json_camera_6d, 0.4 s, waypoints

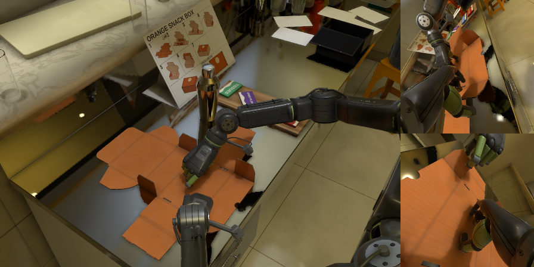R -12 149 1190, -20 63 75, -60 53 -60, 30, tips 15 16 107, 16 78 108, 6 44 74, -10 40 66, -22 39 60. L -4 245 1028, -16 65 75, -26 70 -66, 26, tips 17 -19 106, 16 -77 108, 6 -44 74, -10 -40 66, -22 -39 59. Base. Camera 911, -1 -74 -67
{"right": {"position": [-0.012, 0.149, 1.190], "rotation": [0.777, 0.570, -0.266, -0.596, 0.532, -0.601], "gripper": 0.030, "thumb": [0.015, 0.016, 0.107], "index": [0.016, 0.078, 0.108], "middle": [0.006, 0.044, 0.074], "ring": [-0.010, 0.040, 0.066], "little": [-0.022, 0.039, 0.060]}, "left": {"position": [-0.004, 0.245, 1.028], "rotation": [0.953, 0.297, -0.057, -0.258, 0.702, -0.664], "gripper": 0.026, "thumb": [0.017, -0.019, 0.106], "index": [0.016, -0.077, 0.108], "middle": [0.006, -0.044, 0.074], "ring": [-0.010, -0.040, 0.066], "little": [-0.022, -0.039, 0.059]}, "base": [0.000, 0.000, 0.000]}

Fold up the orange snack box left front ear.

{"right": {"position": [-0.009, 0.165, 1.205], "rotation": [0.782, 0.562, -0.270, -0.592, 0.534, -0.604], "gripper": 0.033, "thumb": [0.015, 0.014, 0.109], "index": [0.016, 0.079, 0.110], "middle": [0.006, 0.044, 0.075], "ring": [-0.010, 0.040, 0.066], "little": [-0.021, 0.039, 0.060]}, "left": {"position": [0.007, 0.219, 1.030], "rotation": [0.954, 0.294, -0.058, -0.258, 0.704, -0.662], "gripper": 0.027, "thumb": [0.015, -0.018, 0.106], "index": [0.016, -0.077, 0.108], "middle": [0.006, -0.044, 0.074], "ring": [-0.010, -0.040, 0.065], "little": [-0.021, -0.039, 0.059]}, "base": [0.000, 0.000, 0.000]}
